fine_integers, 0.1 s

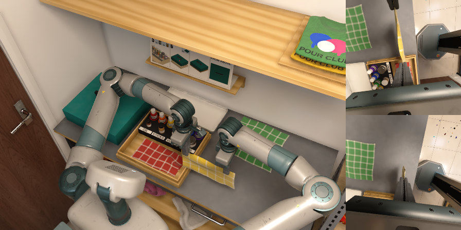R 490 -112 198, 0 -1 -100, -99 -13 0, 2. L 469 71 197, 1 -1 -100, -99 -12 -1, 2. Base. Camera -155 -443 1404, 48 43 -77, 61 -79 -7
48957,-11204,19756,23501,-20717,52,202,46879,7072,19690,-23474,20861,-165,218,0,0,0

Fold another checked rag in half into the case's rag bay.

47558,-6423,19775,23527,-20737,-21,0,45528,11910,19717,-23494,20869,-8,33,3,-1,-4
